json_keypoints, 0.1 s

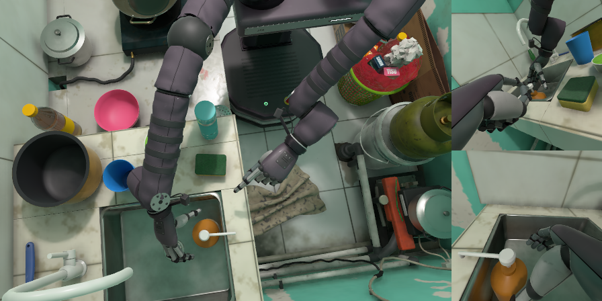R 786 -447 146, 17 48 -86, 95 -32 0, 114, tips 15 -24 137, 21 109 141, 4 109 141, -13 110 136, -28 111 118. L 645 -247 191, 21 -44 -87, -63 62 -47, 0, tips 34 -88 106, 30 -118 140, 6 -32 67, -9 -29 61, -21 -30 56. Camera 738 -339 1067, -20 2 -98, 14 99 -1
{"right": {"points": [766.1, -505.7, 248.8, 722.5, -426.1, 145.5, 849.7, -468.8, 146.1], "thumb": [15.1, -24.4, 137.4], "index": [21.0, 109.2, 140.6], "middle": [4.0, 109.5, 140.5], "ring": [-12.5, 110.0, 135.9], "little": [-28.1, 111.1, 118.1]}, "left": {"points": [620.3, -193.5, 295.7, 639.1, -240.7, 186.5, 651.6, -253.2, 195.9], "thumb": [34.4, -88.2, 105.7], "index": [29.6, -117.7, 140.4], "middle": [5.7, -31.6, 67.2], "ring": [-8.9, -29.5, 60.8], "little": [-21.4, -30.4, 56.2]}}

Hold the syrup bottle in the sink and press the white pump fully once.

{"right": {"points": [769.3, -497.6, 234.5, 725.2, -418.7, 130.9, 852.6, -460.8, 131.5]}, "left": {"points": [620.7, -194.8, 297.3, 639.5, -241.4, 187.9, 652.1, -253.9, 197.2], "thumb": [34.4, -88.1, 105.7], "index": [29.8, -117.7, 140.4], "middle": [5.4, -31.5, 67.2], "ring": [-8.8, -28.8, 61.4], "little": [-21.4, -30.4, 56.1]}}
